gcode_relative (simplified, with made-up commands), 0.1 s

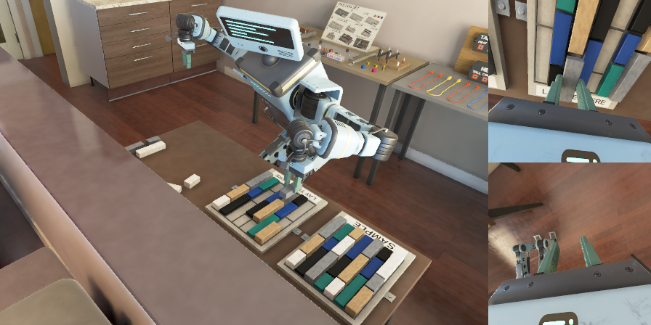R 364 -437 166, 0 1 -100, 0 -100 -1, 41. L 359 519 73, 0 0 -100, 28 -96 0, 27. Base. Camera 996 1269 842, -42 -70 -58, -88 47 6

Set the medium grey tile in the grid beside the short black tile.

T2 G91 G1 X0.3 Y0.0 Z-0.9 A0.0 B0.0 C0.0 S19.6
